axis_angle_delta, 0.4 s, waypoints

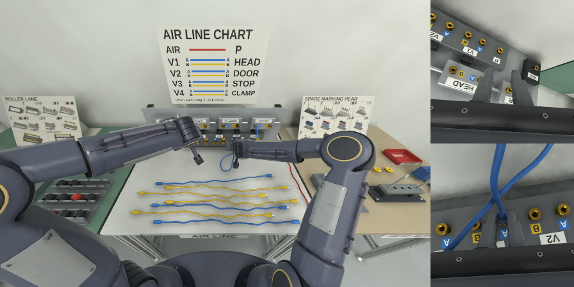R 644 -106 78, 78 6 -62, -1 100 8, 14. L 509 112 220, 65 15 -75, -40 90 -16, 25. Base. Camera 55 -1 626, 74 -1 -67, -1 -100 0

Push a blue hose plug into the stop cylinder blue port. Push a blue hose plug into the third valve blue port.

right position: -0.5 0.0 0.0; rotation: 0.06 -1.00 0.07 0.5; gripper: 0.0
left position: 0.0 0.0 0.0; rotation: -0.87 -0.39 0.31 0.1
base: 0.1 0.0 0.0
